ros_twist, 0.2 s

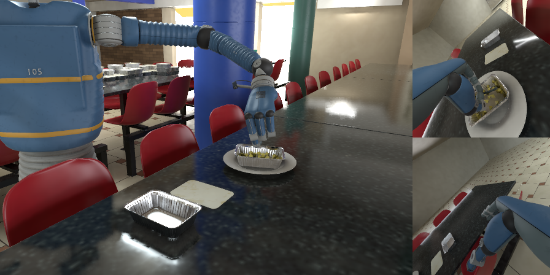R 656 -53 1016, 12 87 -48, 96 -22 -16, 154, tips 26 -17 196, 37 167 199, 7 168 200, -22 168 194. L 508 836 835, 15 11 -98, -89 45 -8, 0, tips 30 -63 176, 33 -85 178, 11 -71 105, -18 -67 93. Camera 1534 435 1228, -93 18 -31, 19 98 0

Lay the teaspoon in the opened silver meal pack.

right_twist: {linear: {x: 0.002, y: 0.000, z: -0.001}, angular: {x: 0.00, y: 0.00, z: 0.00}}
right_gripper: {position: 0.154}
right_thumb: {thumb_x: 0.000, thumb_y: 0.000, thumb_z: 0.000}
right_index: {index_x: 0.000, index_y: 0.000, index_z: 0.000}
right_middle: {middle_x: 0.000, middle_y: 0.000, middle_z: 0.000}
right_ring: {ring_x: 0.000, ring_y: 0.000, ring_z: 0.000}
left_twist: {linear: {x: 0.002, y: 0.001, z: -0.051}, angular: {x: 0.00, y: 0.00, z: 0.00}}
left_gripper: {position: 0.000}
left_thumb: {thumb_x: 0.000, thumb_y: 0.000, thumb_z: 0.000}
left_index: {index_x: 0.000, index_y: 0.000, index_z: 0.000}
left_middle: {middle_x: 0.000, middle_y: 0.003, middle_z: 0.006}
left_ring: {ring_x: 0.000, ring_y: 0.000, ring_z: 0.005}
